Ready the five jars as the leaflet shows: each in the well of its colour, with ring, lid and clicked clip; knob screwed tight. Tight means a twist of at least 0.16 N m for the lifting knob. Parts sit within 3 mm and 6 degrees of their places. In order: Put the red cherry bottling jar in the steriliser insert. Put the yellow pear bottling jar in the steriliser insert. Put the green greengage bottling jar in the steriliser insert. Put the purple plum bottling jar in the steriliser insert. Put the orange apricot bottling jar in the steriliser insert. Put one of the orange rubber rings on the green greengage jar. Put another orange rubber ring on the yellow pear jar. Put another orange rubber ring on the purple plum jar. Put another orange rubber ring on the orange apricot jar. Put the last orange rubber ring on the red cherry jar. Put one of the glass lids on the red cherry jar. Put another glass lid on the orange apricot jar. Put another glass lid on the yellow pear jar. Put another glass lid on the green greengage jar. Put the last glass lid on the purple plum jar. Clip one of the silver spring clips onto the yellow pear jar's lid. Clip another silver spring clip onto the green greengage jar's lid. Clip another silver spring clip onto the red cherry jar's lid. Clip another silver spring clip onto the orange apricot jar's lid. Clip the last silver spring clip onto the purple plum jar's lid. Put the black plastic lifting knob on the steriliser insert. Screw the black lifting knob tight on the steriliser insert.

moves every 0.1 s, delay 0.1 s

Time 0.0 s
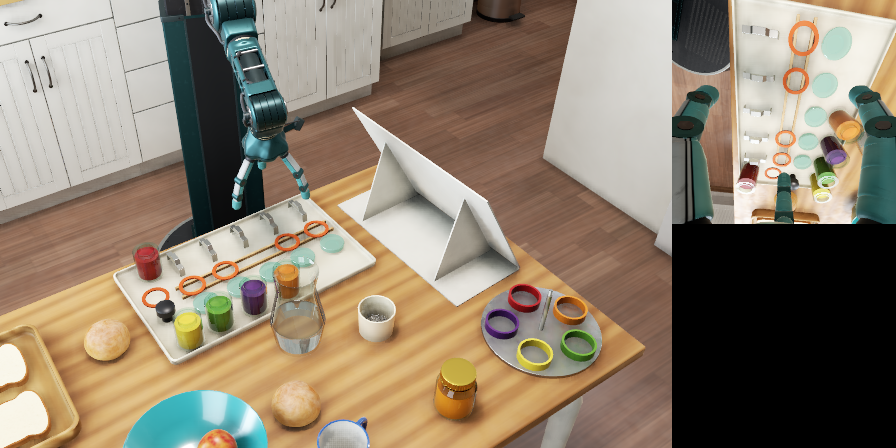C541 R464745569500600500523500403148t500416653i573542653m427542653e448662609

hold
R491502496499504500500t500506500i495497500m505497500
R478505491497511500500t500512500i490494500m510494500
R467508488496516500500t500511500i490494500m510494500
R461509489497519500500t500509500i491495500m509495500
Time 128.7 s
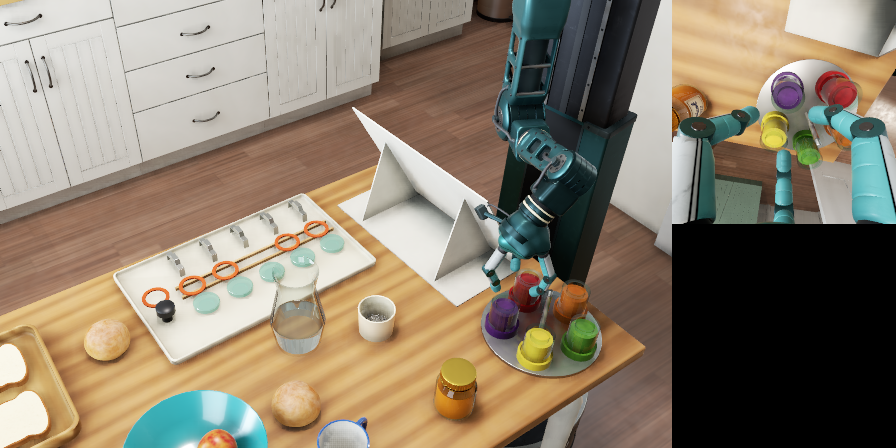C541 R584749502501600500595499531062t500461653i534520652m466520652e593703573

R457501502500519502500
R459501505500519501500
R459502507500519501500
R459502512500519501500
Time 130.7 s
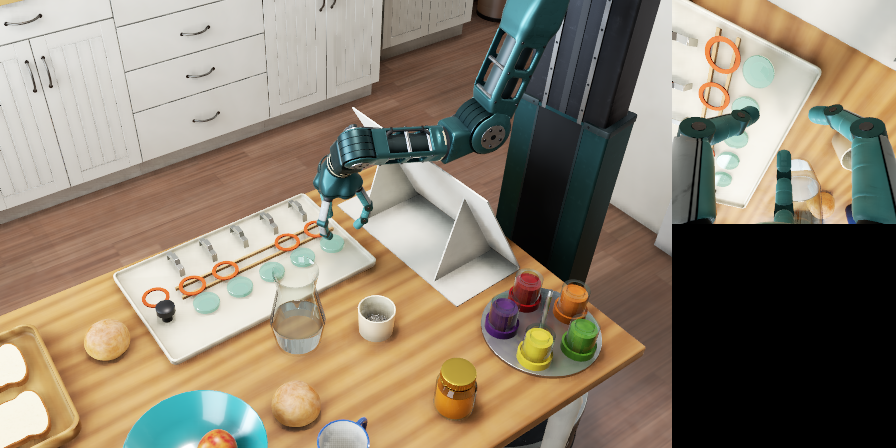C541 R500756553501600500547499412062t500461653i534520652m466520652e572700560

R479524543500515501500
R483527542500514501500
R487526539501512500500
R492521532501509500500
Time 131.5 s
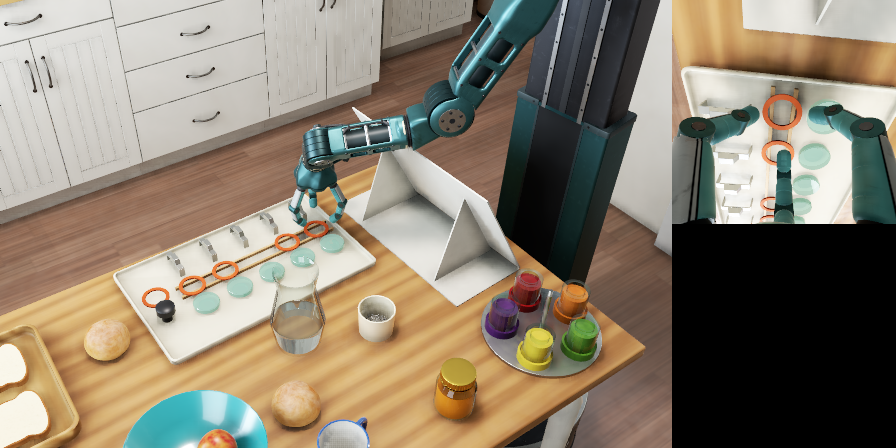C541 R489772579500600500520500402062t500461653i534520652m466520652e556695566

R500500499
hold
hold
R499510501500498500500
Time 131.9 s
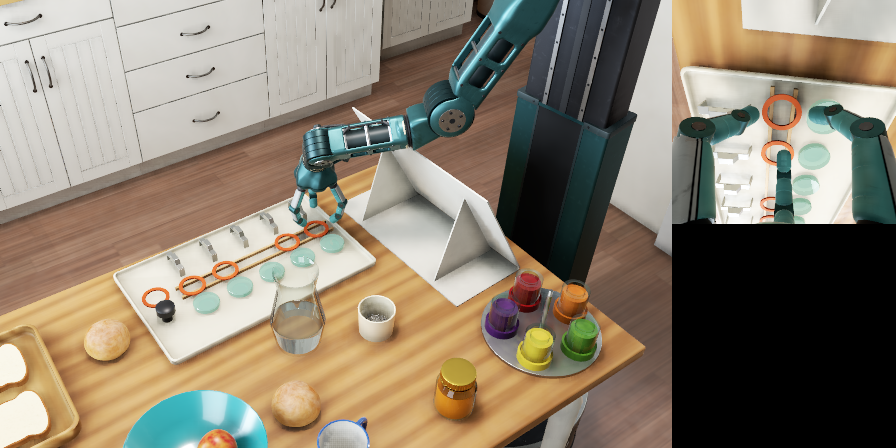C541 R489772579500600500520500402062t500461653i534520652m466520652e556694566

R498521502500497500500
R498525502500498500500
R499523501
R500514500
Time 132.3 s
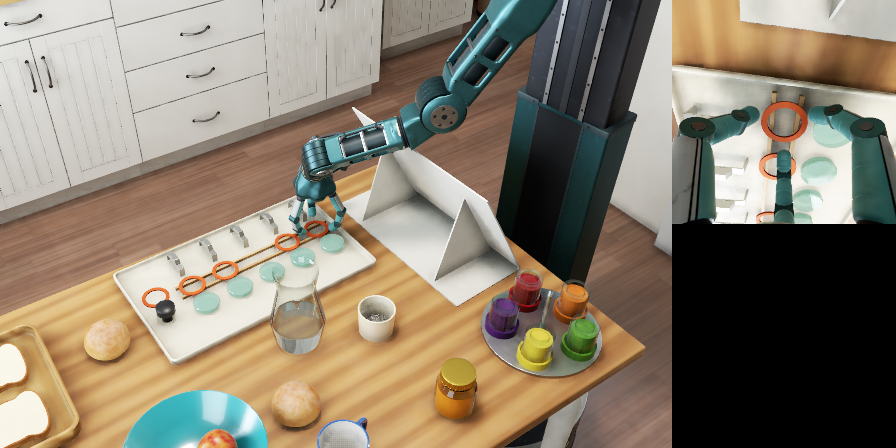C541 R489780580501600500523500403062t500461653i534520652m466520652e552692566

hold
hold
hold
Rt500503500i498499500m502499500
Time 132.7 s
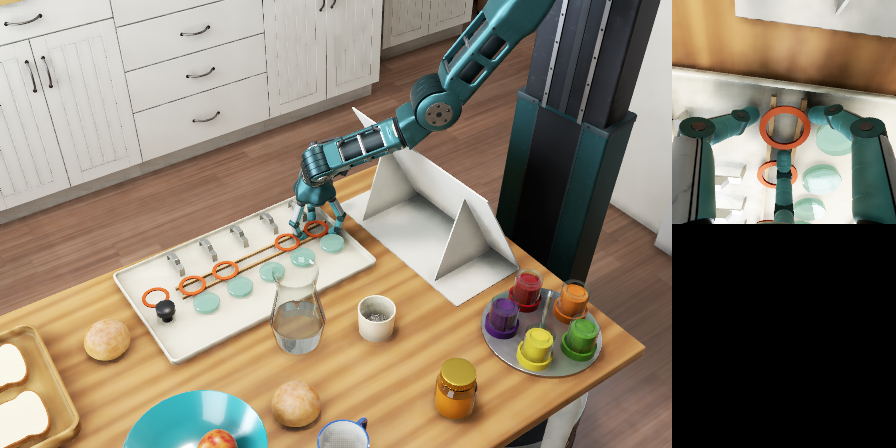C541 R489783580500600500523500403062t500461653i534520652m466520652e549691566

R500501500t500505500i496498500m504498500
Rt500504499i496498499
Rt500512496i484491495m515491495
R500500500t500501500i499499500m501499500
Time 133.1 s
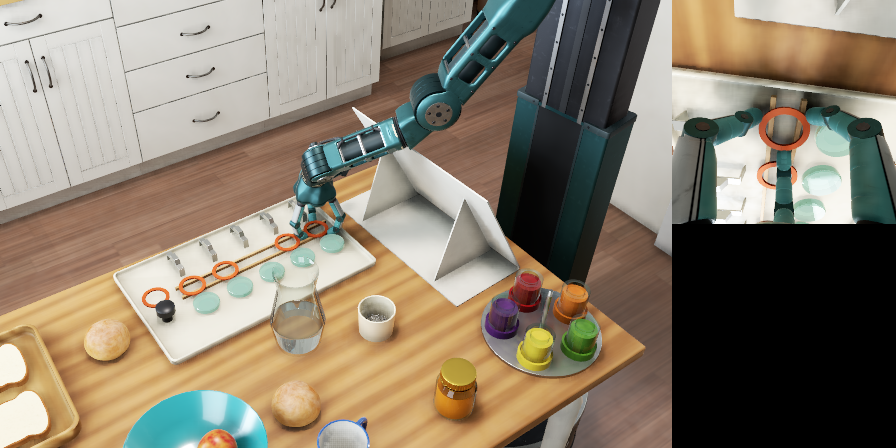C541 R489783580500600500523500403055t500465652i531518652m469518652e549691566

R500498500t500507499i492496498m508496498
R500488500t500513496i485492495m514492495
R501475498500499500500i484491495m516491495
R503465489500497500500t500510497i488493496m512493496
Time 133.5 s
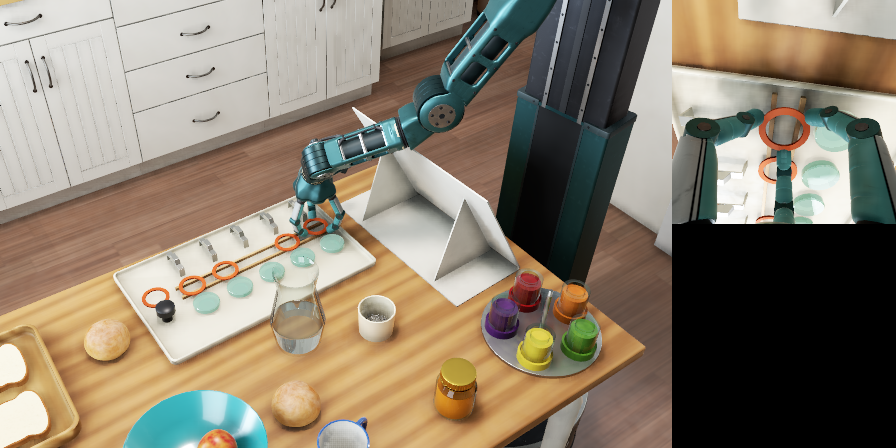C541 R489780580500600500523500403051t500467652i530517652m471517652e551692566

R506460478500494500500t500507498i491495497m509494497
R511461466500491500500t500505499i493496498m507496498
R516466460500489500500t500504499i494497499m506497499
R521471457500487499500i495497499m505497499
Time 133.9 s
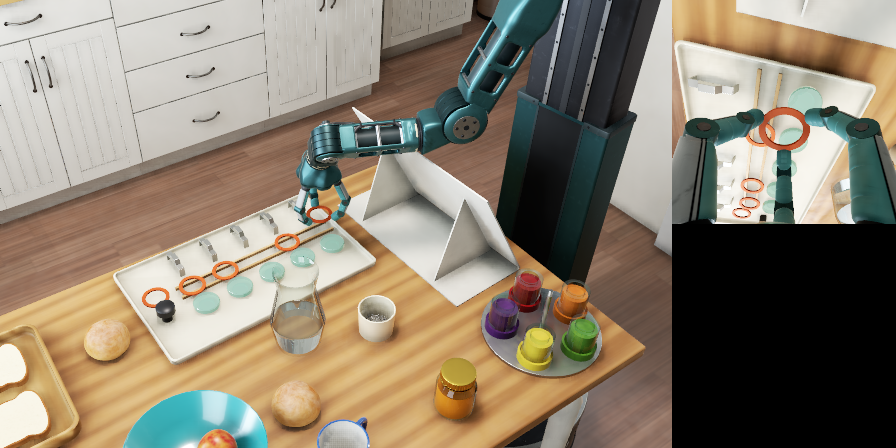C541 R492763569499600500532500405052t500466652i530517652m470517652e562697564

R525475457500486499500t500504499m505497499
R531481458500485499500t500503499i496498499m504498499
R536487459499483499500
R539493460499482500500i497498499m503498499
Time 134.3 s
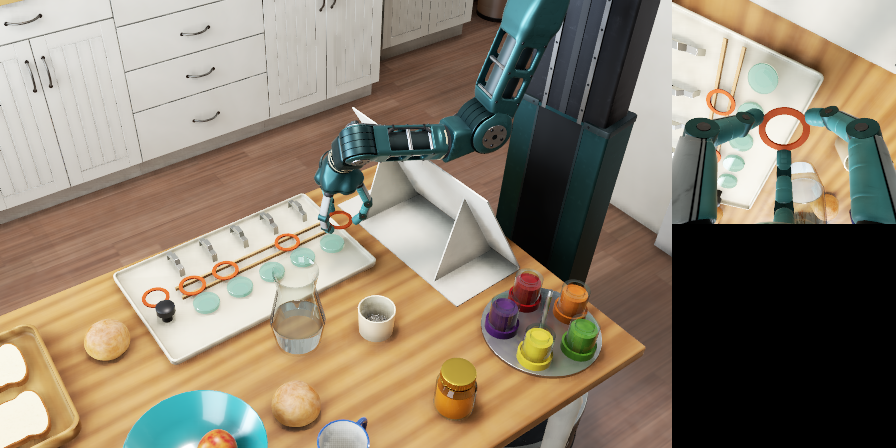C541 R504754552500600501551501414053t500466652i530517652m470517652e573700561

R539496460499482500500
R540499460500482499500i496498499m505497499
R540500460500482499500t500504499i495497498m506496498
R540500461499482499500t500505499i494497498
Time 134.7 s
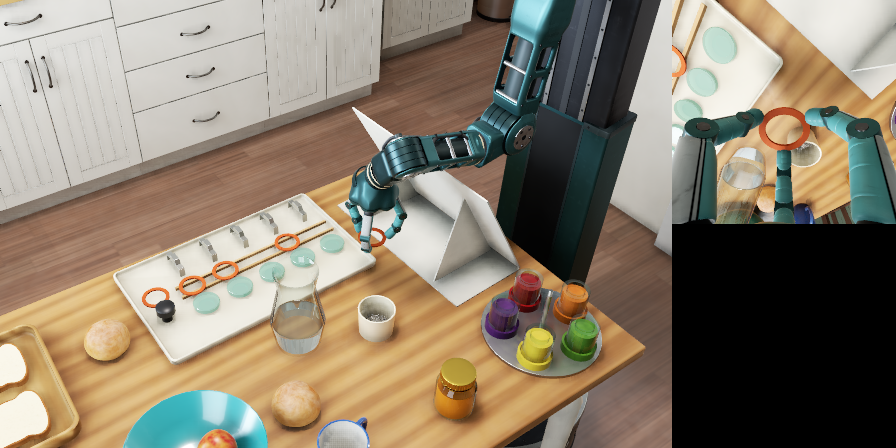C541 R519752537499600501569501428053t500466652i530518652m470517652e585703563

R541500461499482499500
R541500461499482499500
R541500461500482499500
R542500462500482499500
